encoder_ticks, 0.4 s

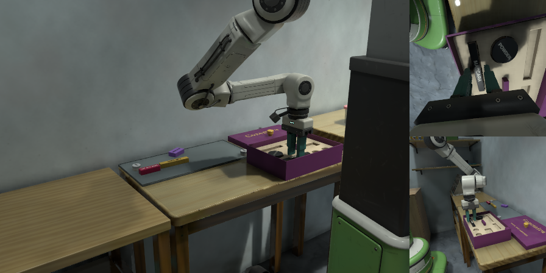R joints -38 49 116 122 -44 -94 -15, 511 -188 68, -1 0 -100, 98 21 -1, 30. Torso joints 484. Base. Camera -523 523 535, 89 -33 -31, -36 -93 -2
1616,2610,3367,3436,1550,984,1882,30,484,0,0,2048

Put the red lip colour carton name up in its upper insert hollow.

1509,2699,3376,3501,1487,1002,1934,30,484,0,0,2048
